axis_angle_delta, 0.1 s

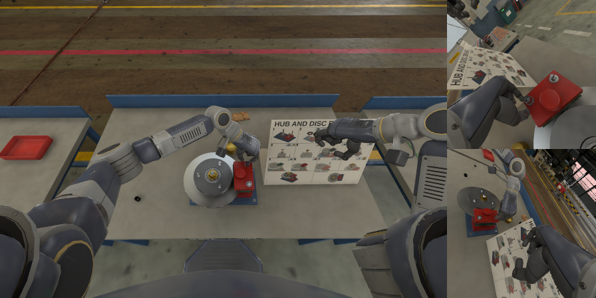R 383 -311 312, 0 0 -100, 70 71 0, 16, tips 17 25 107, 17 69 108, 6 43 74, -10 40 66, -21 39 60. L 448 -94 141, 0 0 -100, 16 99 0, 9, tips 15 -29 124, 15 -64 125, 7 -43 74, -10 -40 66, -21 -39 60. Base. Head 0 57. Camera 105 -3 756, 54 0 -84, 0 -100 0

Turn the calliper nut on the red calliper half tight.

right position: -0.1 0.1 0.1; rotation: -0.39 -0.90 -0.18 0.1; gripper: 1.6; thumb: 0.0 -0.1 0.0; index: 0.0 0.0 0.0; middle: 0.0 0.0 -0.1; ring: 0.0 0.0 0.0; little: -0.1 0.0 0.0
left position: -2.8 0.7 0.0; rotation: -0.41 -0.72 -0.56 0.2; gripper: 0.9; thumb: 0.0 -0.1 0.0; index: -0.1 0.0 0.1; middle: 0.0 0.0 -0.1; ring: 0.0 0.0 0.0; little: 0.0 0.1 0.0
base: 0.0 0.0 0.0
